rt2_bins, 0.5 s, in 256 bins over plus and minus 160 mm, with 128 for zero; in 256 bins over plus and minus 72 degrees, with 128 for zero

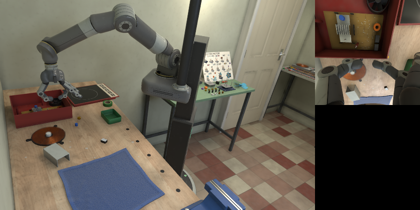R 564 364 1005, -4 -2 -100, -65 -76 3, 24, tips 0 -25 158, 30 125 157, 0 23 160, -30 122 159. Base. Camera -201 1317 1615, 19 -87 -46, -96 -27 12

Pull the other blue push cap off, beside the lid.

0 221 122 125 122 118 129 215 128 128 128 128 128 128 128 128 128 128 128 128 128 128 128
